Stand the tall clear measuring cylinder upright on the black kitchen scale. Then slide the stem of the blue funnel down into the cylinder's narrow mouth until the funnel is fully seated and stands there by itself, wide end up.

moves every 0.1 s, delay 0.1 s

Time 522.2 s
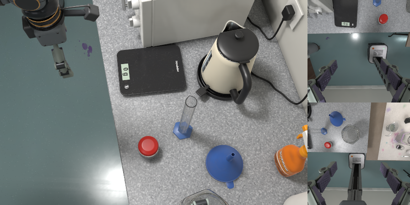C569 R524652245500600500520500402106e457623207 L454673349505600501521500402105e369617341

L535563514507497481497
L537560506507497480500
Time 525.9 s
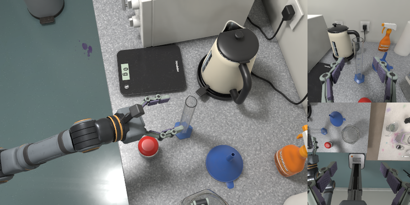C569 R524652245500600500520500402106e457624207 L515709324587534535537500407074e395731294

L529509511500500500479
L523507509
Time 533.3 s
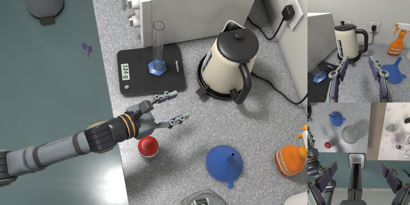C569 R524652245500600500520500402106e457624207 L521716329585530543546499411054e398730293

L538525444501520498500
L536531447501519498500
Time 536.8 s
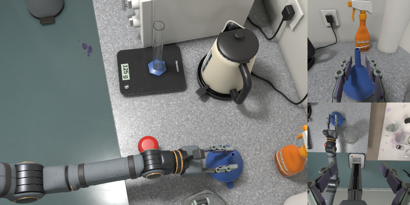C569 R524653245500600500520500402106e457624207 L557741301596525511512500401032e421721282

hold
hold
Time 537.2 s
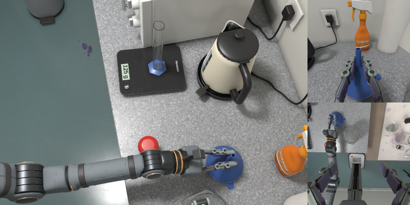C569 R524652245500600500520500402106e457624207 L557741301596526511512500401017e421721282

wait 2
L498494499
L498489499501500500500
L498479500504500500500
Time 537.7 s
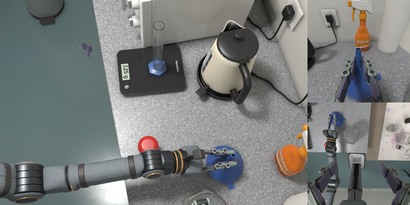C569 R524653245500600500520500402106e457624207 L557741301596526511512500401017e421721282

L497469502508501500500
L496458505515501500500
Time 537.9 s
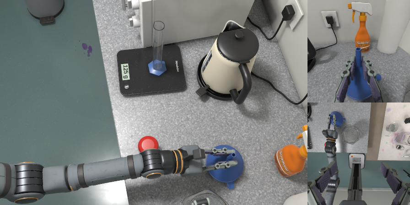C569 R524653245500600500520500402106e457624207 L557739301596526512512501401017e421721282

L494450508523501500500
L491445512531500501500
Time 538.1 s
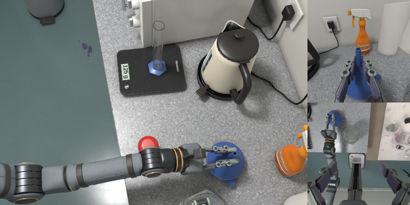C569 R524653245500600500520500402106e457624207 L556733302596525512511507401017e421721282

L488444516536500501500
L484445522539500502500
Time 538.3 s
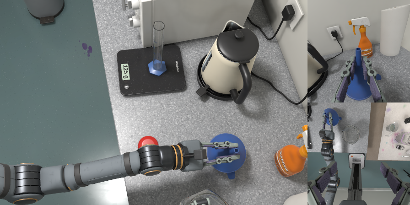C569 R524653245500600500520500402106e457624207 L555725304596523515510522403017e420721281

L481446527541499503500
L477449532541499504500
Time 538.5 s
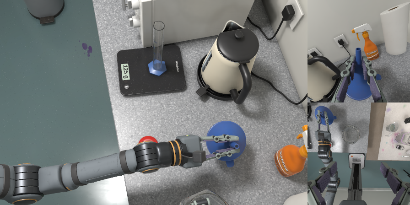C569 R524653245500600500520500402106e457624207 L553716307596520519510541409017e420722281

L475451536541498504500
L472454540541497505500
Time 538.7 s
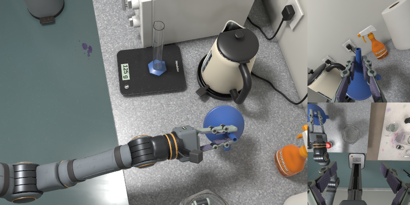C569 R524653245500600500520500402106e457624207 L550708311596516524509561421017e419722283

L471457543541496506500
L469461545541495507500
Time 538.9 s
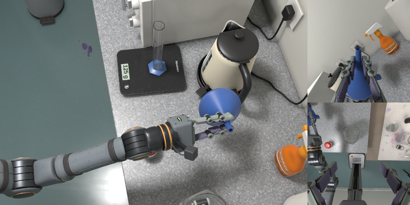C569 R524653245500600500520500402106e457624207 L547701318595512528509576436017e417723286

L467463547541494508500
L466467549541494509500
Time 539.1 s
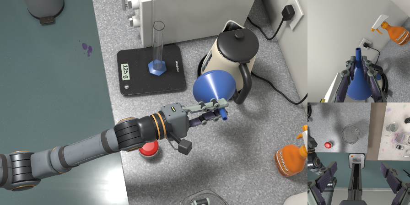C569 R524653245500600500520500402106e457624207 L542695325594509532507589455017e416723291

L465469550541493510500
L465473551540492511500
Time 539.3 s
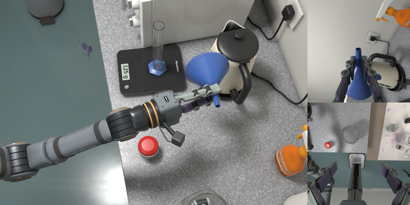C569 R524653245500600500520500402106e457624207 L537690332593505536505597476017e413724297

L465476551540492511500
L466480550539491512500
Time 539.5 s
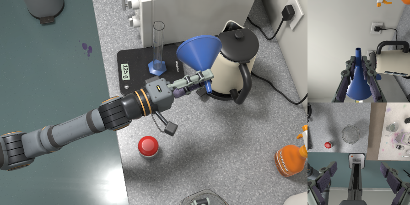C569 R524653245500600500520500402106e457624207 L532686340592501540500600497017e409723305

L466483548539490513500
L467486546538489514500
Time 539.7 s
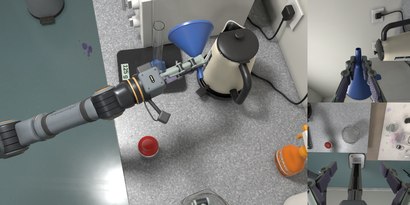C569 R524653245500600500520500402106e457624207 L527682349590497544494598518017e404721313

L468489544538489515500
L470493542537488515500
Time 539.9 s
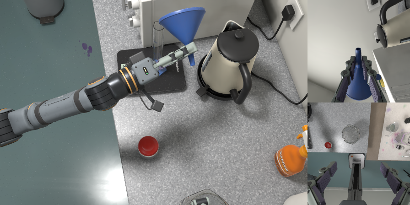C569 R524653245500600500520500402106e457624207 L522680356588494548486591538017e400719319

L472496540537487516500
L475499536536487516500
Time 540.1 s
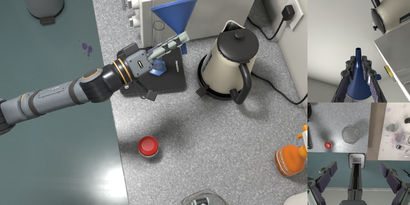C569 R524653245500600500520500402106e457624207 L518679363585490551477581554017e395717325

L477500532535487517500
L480502527533487517500
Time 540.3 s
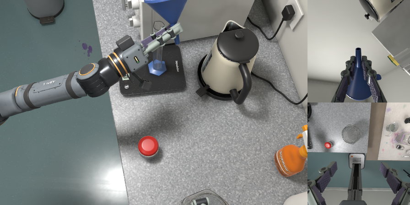C569 R524652245500600500520500402106e457624207 L514679370583486555466566567017e391714329

L483503522531486516500
L486505517529487516500
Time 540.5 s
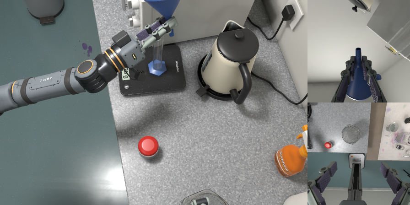C569 R524653245500600500520500402106e457624207 L511679374580483557456549575017e388712332

L489505512526487515500
L492506509523488513500
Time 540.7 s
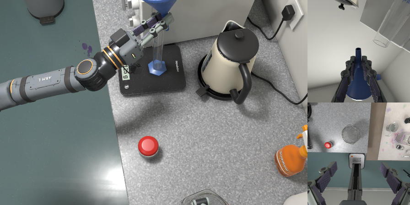C569 R524653245500600500520500402106e457624207 L509680378577480560447532579017e387712332

L493505506520490511500
L495503504515492509500
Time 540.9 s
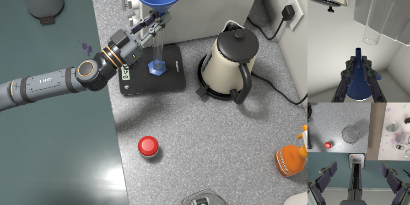C569 R524653245500600500520500402106e457624207 L508681380575477562440517578017e386713331

L496502503511495507500
hold
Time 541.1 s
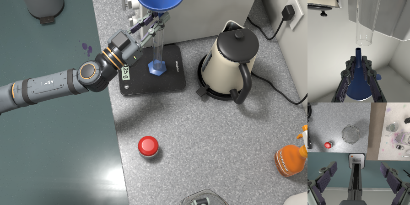C569 R524653245500600500520500402106e457624207 L507682381573475563436506577017e387714331

hold
hold
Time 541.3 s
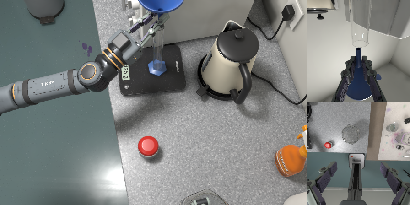C569 R524653245500600500520500402106e457624207 L507683381573474564434501575017e387714330

L499498498501499500500
hold
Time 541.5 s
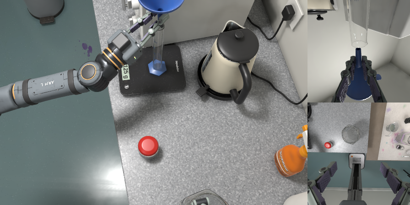C569 R524653245500600500520500402106e457624207 L507683381573474564434500575017e387714330

hold
L498498499500500500500
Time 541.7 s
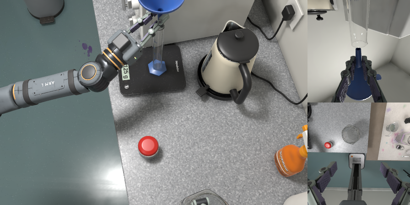C569 R524652245500600500520500402106e457624207 L507683381572474564434500575017e387714330

hold
hold
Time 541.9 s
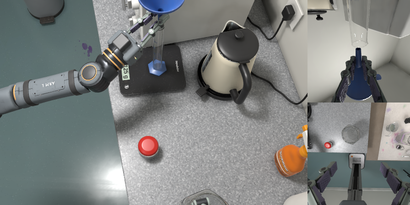C569 R524653245500600500520500402106e457624207 L507683381572474564434500575017e387714330

L499499498
hold
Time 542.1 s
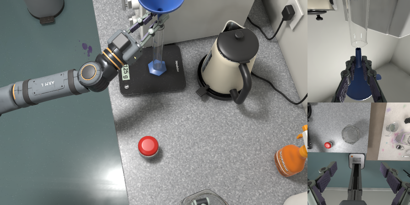C569 R524653245500600500520500402106e457624207 L507683382572474564434500575017e387714330

hold
L499499498
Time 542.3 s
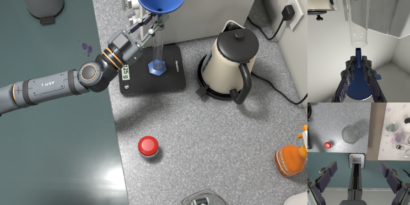C569 R524653245500600500520500402106e457624207 L507683381572474564434500575017e387714330

L498501499
L497504499
L497507499
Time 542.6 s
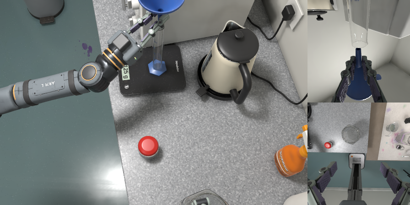C569 R524653245500600500520500402106e457624207 L507683381572474564434500575017e387714330

L498509498
L498511498
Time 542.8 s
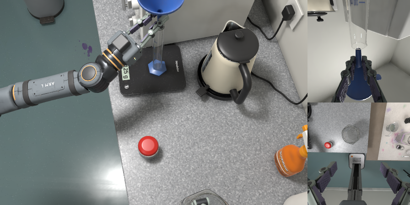C569 R524653245500600500520500402106e457624207 L506684381572474564434500575017e386714330

L499511498
L499511498
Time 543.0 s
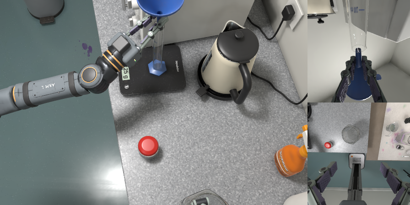C569 R524652245500600500520500402106e457624207 L506686381572474564434500575017e386715329

L499509498
L499507499500500500510
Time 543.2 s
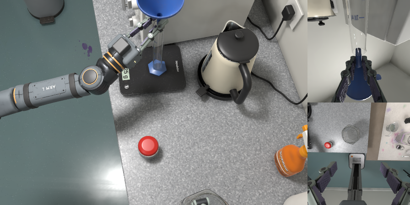C569 R524653245500600500520500402106e457624207 L506688381572474564434500575017e386716328

L499503499500500500503
L499501499500500500511
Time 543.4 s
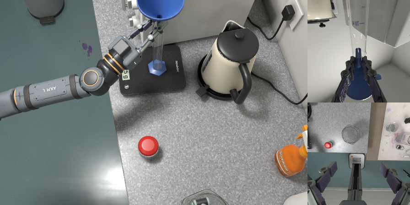C569 R524653245500600500520500402106e457624207 L506690381572474564434500575017e386716328

hold
L499498499
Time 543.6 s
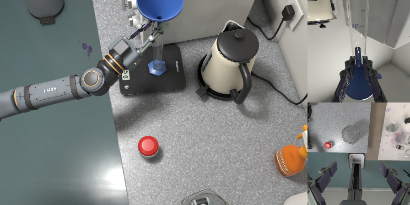C569 R524653245500600500520500402106e457624207 L506690381572474564434500575025e386716328

L499498499
L499498499500500500509
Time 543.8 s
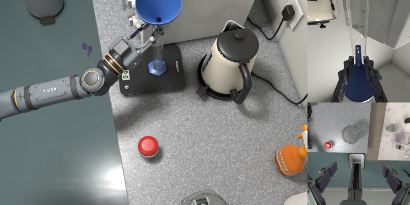C569 R524653245500600500520500402106e457624207 L506690381572474564434500575028e386717328

L499498499
hold
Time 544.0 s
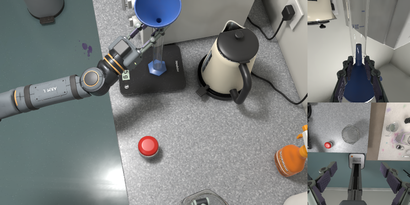C569 R524653245500600500520500402106e457624207 L507690381572474564434500575033e386716328

L499498499
L499498499500500500507
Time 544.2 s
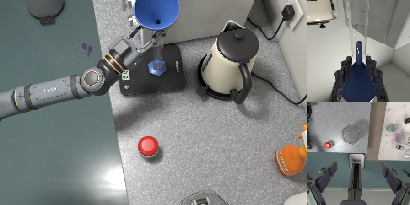C569 R524653245500600500520500402106e457624207 L507690382572474564434500575037e386716328

hold
L500498499
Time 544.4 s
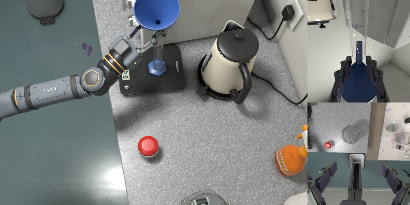C569 R524653245500600500520500402106e457624207 L507690382572474564434500575043e386716328

hold
hold
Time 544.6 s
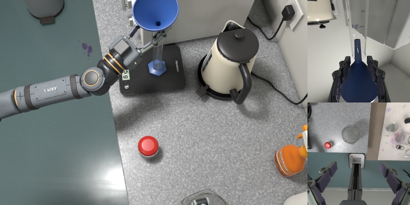C569 R524653245500600500520500402106e457624207 L507690382572474564434500575044e386716328

hold
hold
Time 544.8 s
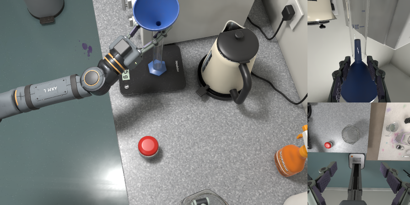C569 R524653245500600500520500402106e457624207 L507690382572474564434500575044e387716328

L498500499501500500503
L498502499
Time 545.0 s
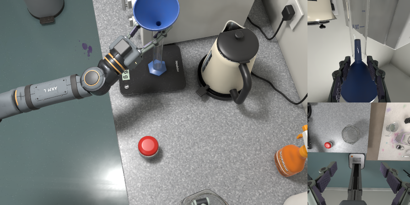C569 R524653245500600500520500402106e457624207 L507690382572474564434500575044e387716328

L499506499
L499509499
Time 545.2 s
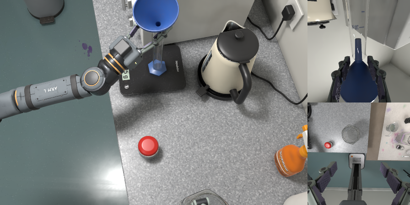C569 R524653245500600500520500402106e457624207 L507691382572474564434500575048e386717327

L499511498
L499512498
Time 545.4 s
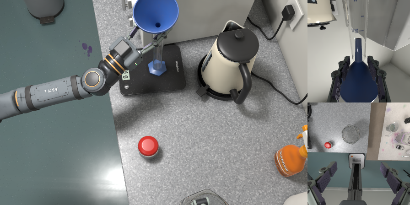C569 R524652245500600500520500402106e457624207 L507692382572474564434499575047e387717327

L499510498
L499507498
